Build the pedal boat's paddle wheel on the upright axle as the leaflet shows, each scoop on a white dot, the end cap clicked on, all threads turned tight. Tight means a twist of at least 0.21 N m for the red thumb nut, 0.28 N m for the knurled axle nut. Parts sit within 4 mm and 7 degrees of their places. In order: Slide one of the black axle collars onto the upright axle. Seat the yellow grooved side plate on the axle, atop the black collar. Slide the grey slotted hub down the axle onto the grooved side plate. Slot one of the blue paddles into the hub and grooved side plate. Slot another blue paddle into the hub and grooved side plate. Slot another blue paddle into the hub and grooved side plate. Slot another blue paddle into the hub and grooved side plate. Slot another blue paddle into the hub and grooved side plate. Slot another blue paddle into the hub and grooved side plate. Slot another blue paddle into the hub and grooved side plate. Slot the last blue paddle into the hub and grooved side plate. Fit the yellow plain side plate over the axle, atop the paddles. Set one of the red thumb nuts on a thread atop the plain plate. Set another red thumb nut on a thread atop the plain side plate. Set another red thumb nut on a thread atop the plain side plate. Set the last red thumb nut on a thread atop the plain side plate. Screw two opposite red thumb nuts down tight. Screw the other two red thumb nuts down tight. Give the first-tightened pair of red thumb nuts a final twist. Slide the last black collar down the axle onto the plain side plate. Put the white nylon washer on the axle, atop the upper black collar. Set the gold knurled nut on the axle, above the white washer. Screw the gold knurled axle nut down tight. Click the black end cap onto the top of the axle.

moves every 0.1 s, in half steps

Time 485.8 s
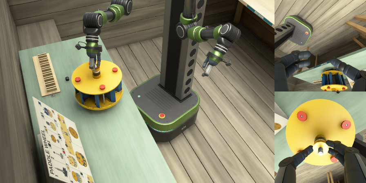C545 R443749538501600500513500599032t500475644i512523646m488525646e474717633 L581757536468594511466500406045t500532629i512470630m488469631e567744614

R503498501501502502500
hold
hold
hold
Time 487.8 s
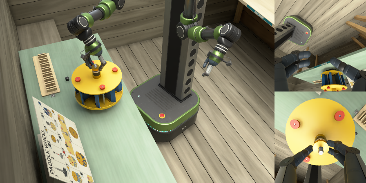C545 R444749538500600501417499555033t500474645i512524646m488524646e465705625 L582757537467594511466500406045t500532629i512470630m488469631e567744614

R498498501498654501500t500514496m500491498
R502498504497650499500
R504498505497630499500t500512497m500488497
R499496503496604502500i500492498m500491498
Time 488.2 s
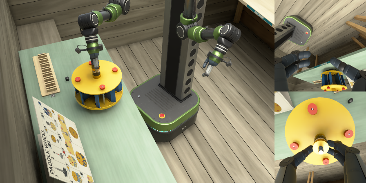C545 R444749538501600501484499599032t500475645i512525646m488523646e472716632 L582758536467594511466500406045t500532629i512470630m488469631e567744614

R494498501496566502500
hold
R501498502499514503500
hold
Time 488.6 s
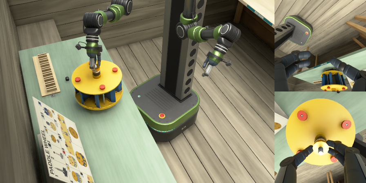C545 R443749538501600500513500599032t500475645i512524646m488525647e474717633 L581757536468594511466500406045t500532629i512470630m488469631e567744614

Rm500489497
hold
R501498502500488500500t500506499i500496499m500494499
R501496502500464500500t500499500i500499500m500500501
